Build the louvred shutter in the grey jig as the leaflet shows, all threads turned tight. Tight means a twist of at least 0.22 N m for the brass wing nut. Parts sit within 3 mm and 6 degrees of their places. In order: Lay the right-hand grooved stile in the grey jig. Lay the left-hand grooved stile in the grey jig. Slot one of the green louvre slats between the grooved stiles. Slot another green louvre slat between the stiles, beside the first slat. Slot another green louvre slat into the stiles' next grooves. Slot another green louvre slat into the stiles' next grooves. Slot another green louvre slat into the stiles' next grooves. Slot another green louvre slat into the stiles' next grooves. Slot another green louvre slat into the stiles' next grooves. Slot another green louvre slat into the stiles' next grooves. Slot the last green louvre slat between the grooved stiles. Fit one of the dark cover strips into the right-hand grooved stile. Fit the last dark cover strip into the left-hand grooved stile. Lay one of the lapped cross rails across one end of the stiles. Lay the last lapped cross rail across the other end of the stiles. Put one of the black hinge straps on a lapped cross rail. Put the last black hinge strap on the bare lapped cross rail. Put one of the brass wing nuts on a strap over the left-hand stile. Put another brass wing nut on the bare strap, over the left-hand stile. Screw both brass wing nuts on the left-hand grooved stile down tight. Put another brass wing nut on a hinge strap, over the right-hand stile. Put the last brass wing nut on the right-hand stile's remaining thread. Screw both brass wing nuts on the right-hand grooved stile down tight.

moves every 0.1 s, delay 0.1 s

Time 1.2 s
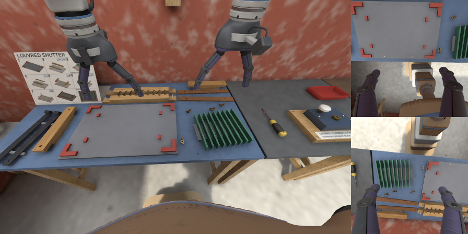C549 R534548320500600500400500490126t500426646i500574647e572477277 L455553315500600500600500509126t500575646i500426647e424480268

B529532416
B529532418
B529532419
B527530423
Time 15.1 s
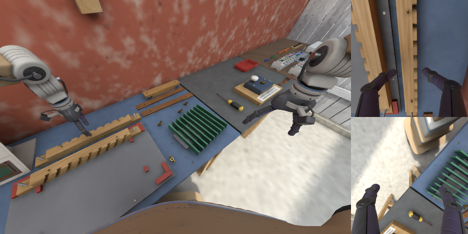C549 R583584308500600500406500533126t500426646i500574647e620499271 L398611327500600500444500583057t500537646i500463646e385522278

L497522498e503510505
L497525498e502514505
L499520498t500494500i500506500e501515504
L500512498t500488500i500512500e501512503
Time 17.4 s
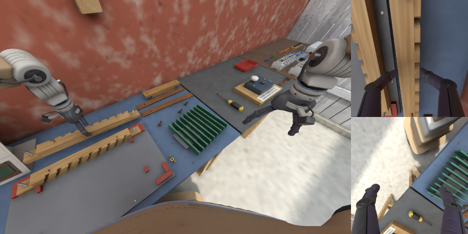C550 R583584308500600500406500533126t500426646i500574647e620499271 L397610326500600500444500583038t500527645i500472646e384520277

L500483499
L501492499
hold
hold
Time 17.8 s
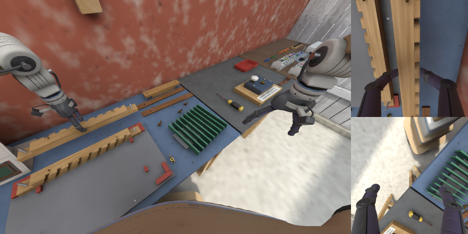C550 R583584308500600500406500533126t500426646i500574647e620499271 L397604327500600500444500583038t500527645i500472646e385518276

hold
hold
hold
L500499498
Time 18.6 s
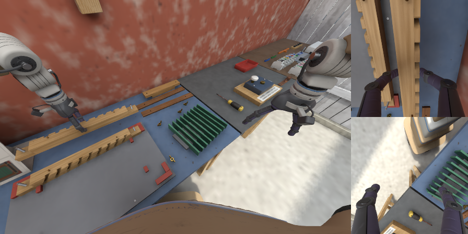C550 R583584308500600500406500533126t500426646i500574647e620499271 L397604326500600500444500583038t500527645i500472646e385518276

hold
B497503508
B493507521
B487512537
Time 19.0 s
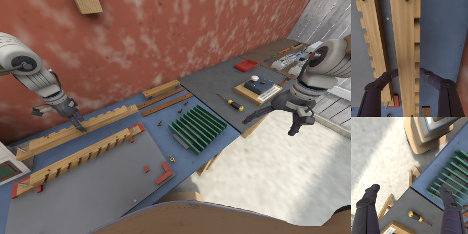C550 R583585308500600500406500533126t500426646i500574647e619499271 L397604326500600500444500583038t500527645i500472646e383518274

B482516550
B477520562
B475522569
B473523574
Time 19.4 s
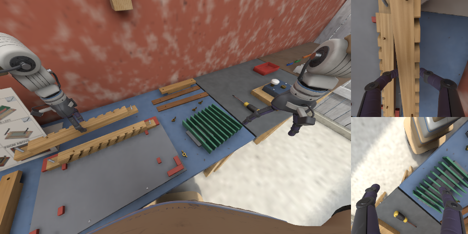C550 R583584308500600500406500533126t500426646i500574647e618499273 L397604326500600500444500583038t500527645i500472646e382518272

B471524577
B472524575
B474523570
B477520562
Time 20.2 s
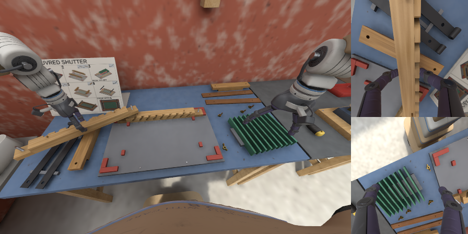C549 R583584308500600500406500533126t500426646i500574647e621499272 L398604327500600500444500583038t500527645i500472646e385518276

hold
hold
hold
hold
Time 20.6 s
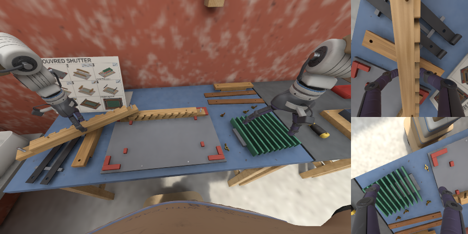C550 R583584308500600500406500533126t500426646i500574647e620499271 L397604327500600500444500583038t500527645i500472646e385518276

L518497493500503500500
L536497489500506500500
L549497486500508500500
L553497484500508500500e516491509
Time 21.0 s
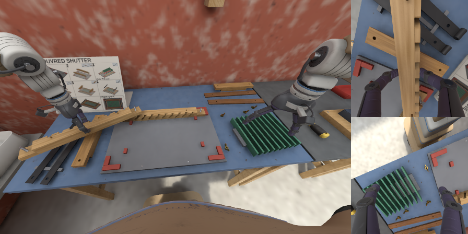C550 R583584308500600500406500533126t500426646i500574647e621499271 L406604324500600500448500586038t500527645i500472646e386518278

L555498483500509500500e521489511
L554497483500509499500e523493513
L556498483500509499500e526497515
L555498483500509499500e530498516
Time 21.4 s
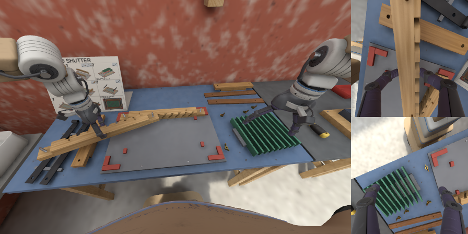C550 R583584308500600500406500533126t500426646i500574647e620499271 L428604318500600500460499591038t500527645i500472646e395514282

L554498484499509499500e533499516
L553497484500509499500e536499515
L555497484500509499500e539499514
L554497484500508499500e542499512
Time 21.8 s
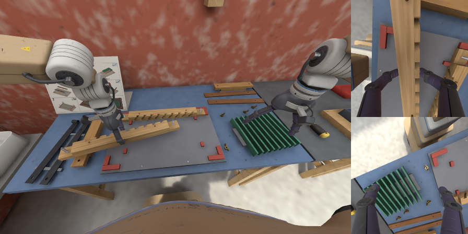C550 R583584308500600500406500533126t500426646i500574647e620499271 L451604311500600500472499596038t500527645i500472646e409513288

L554498483500509500500
L553498483500509500500
L552498484500509499500
L548500485500508499500
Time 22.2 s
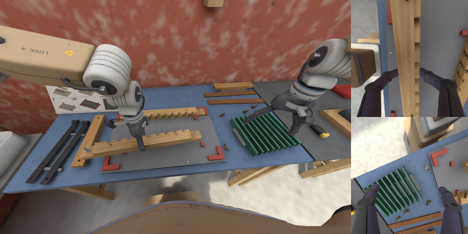C550 R583584308500600500406500533126t500426646i500574647e620499272 L471604305499600500483499598038t500527645i500472646e424513291

L537508488500506499500
L523517492500504499500
L509520496
L501517498
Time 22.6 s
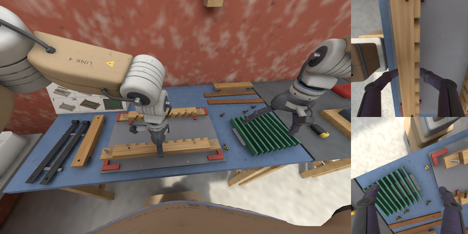C549 R582584308500600500406500533126t500426646i500574647e619499272 L486608301500600500491500600038t500527645i500472646e438517292

L499510499
L499504499
hold
hold
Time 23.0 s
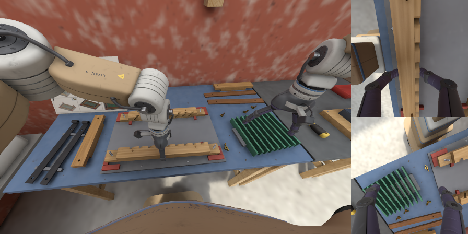C550 R582584308500600500406500533126t500426646i500574647e620499272 L487614301500600500492500600038t500527645i500472646e439521293

hold
hold
hold
L498497499
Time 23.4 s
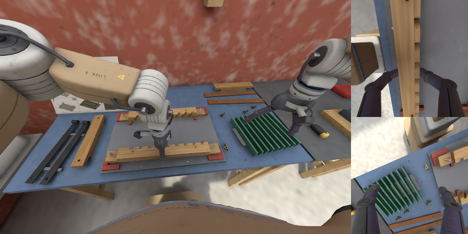C550 R582584308500600500406500533126t500426646i500574647e620499272 L487614301500600500492500600038t500527645i500472646e439521293

L497497499
hold
hold
hold
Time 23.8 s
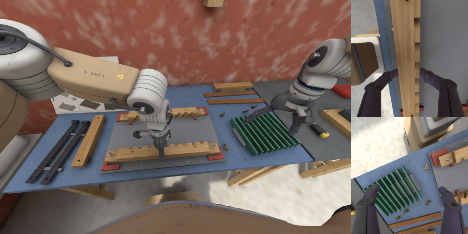C550 R582584308500600500406500533126t500426646i500574647e620499272 L487614301500600500492500600038t500527645i500472646e439521293

hold
hold
hold
hold
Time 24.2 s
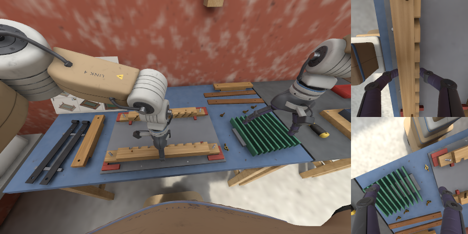C550 R582584308500600500406500533126t500426646i500574647e620499272 L487614301500600500492500600038t500527645i500472646e439521293

hold
L499498499
L498500499500500498500
L498502499500500497500
L498503499500500497500
L499503499
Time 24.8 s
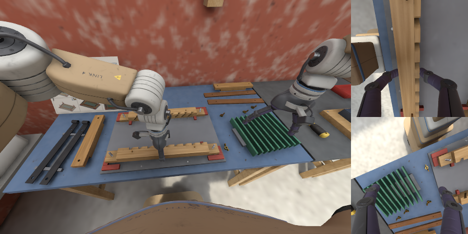C550 R582584308500600500406500533126t500426646i500574647e620499272 L487615301503600500492500600038t500527645i500472646e436522293

L500503499
L499502499
L498501499
L497500499
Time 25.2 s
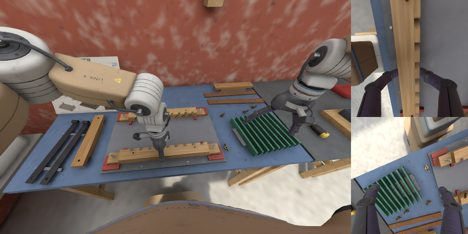C550 R582584308500600500406500533126t500426646i500574647e620499272 L487617301503600500492500600038t500527645i500472646e436524294

L498500498
L499501498
L500501498
L500501498
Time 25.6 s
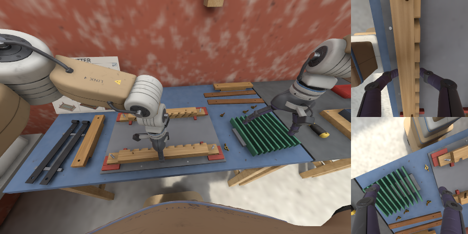C550 R582584308500600500406500533126t500426646i500574647e620499272 L486618301503600500492500600038t500527645i500472646e436524294

L500501498
L499501498
L500500498500500499500
hold
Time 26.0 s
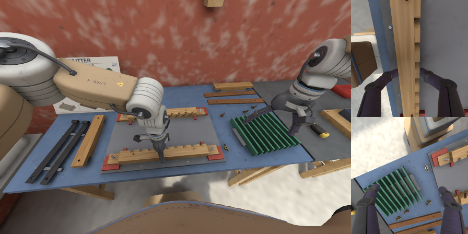C550 R582584308500600500406500533126t500426646i500574647e620499272 L486620300503600500492500600038t500527645i500472646e436525294

hold
L500499499t500486496i500521494
L501499499t500499500i500502500
Lt500502500i500498500
Lt500504500i500496500
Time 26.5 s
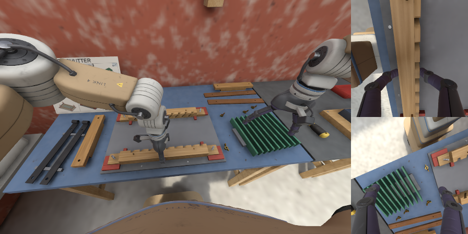C549 R583584308500600500406500533126t500426646i500574647e620499272 L487620301504600500492501600042t500529645i500470646e437525294

Lt500506500i500495500
Lt500506500i500495500
Li500497500
hold
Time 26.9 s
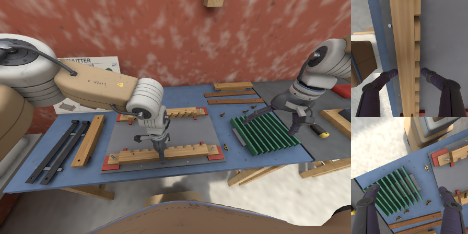C549 R582584308500600500406500533126t500426646i500574647e619499272 L487620301504600500492501600053t500535645i500465646e436525294

R499503500500497500500t500505500i500494500 L499497499
R502524507500484500500t500512500i500488500e502517514 L499488499t500500501
R505546513500471500500e503533524 L498477499
R506553515500467500500t500510500i500489500e503538525 L495467499500497500500
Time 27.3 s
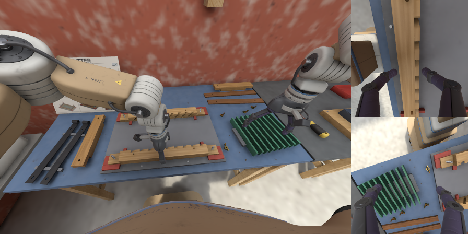C549 R583591310500600499402500519115t500434646i500565647e620501274 L487617301504600500492500600054t500536646i500465646e436524294

R505547513501470500500t500507500i500489500e502537521 L488461498500492500500
R503531508502479500500t500506500i500489500e500525513 L469468495499480501500
R501518504502487500500t500505500i500489500e500514507 L451477492499467501500e455482492
R499507501501494500500t500506500i500489500 L442483491499461501500e450481488
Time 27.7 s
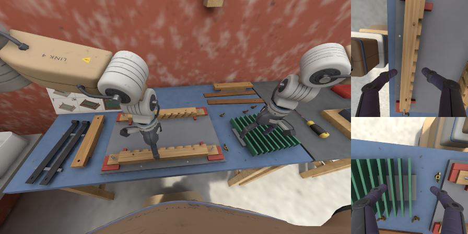C550 R585609315500600500402500483093t500443646i500553647e620515282 L478604300504600500473501596053t500535646i500465646e428516292

Rt500507500i500489500 L440484491499459501500e448484484
Rt500508500i500489500 L440484492499459501500e448489480
Rt500508500i500489500 L440485492499459501500e451486474
Rt500508500i500488500 L440484491499459501500e452486469
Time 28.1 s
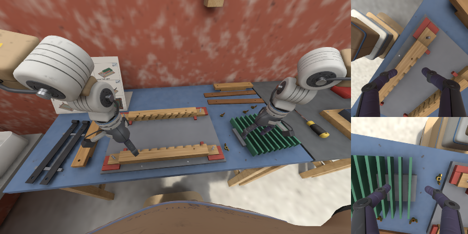C550 R586610315500600500402500479073t500451646i500540647e621516283 L455597297503600502424501565053t500535646i500465646e407509286

Rt500508500i500488500 L440485491498459501500e455489466
Rt500508500i500487500 L438484491498458501500e457490461
Rt500511500i500487500 L439484492498458501500e460494460
Rt500512500i500488500 L439484491499459501500e466495458
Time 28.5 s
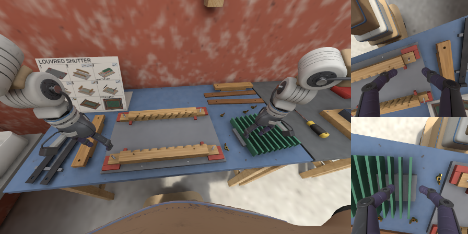C549 R586610316500600500402500480046t500463647i500525647e621516283 L427591294501600502400501506053t500535646i500465646e382503267

Rt500512500i500494500 L442485492499460501500e471498460
Rt500513499i500496499 L451487493499466501500e478502468
Rt500507499i500497499 L460489494498473501500e486501476
Rt500506498i500489496 L473492496499482501500e494498485
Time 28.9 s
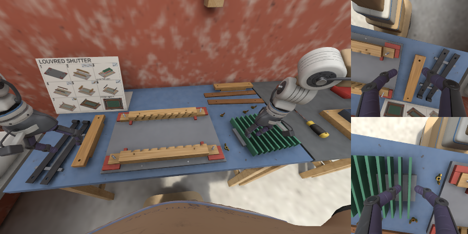C549 R586610316500600500402500480024t500477646i500518647e622516283 L407586291501600500409501458053t500535646i500465646e372504252

Rt500504500i500499500 L484495498499489501500e498496492
L494497499500495501500
Rt500503501 L498498499
Rt500503499i500495498
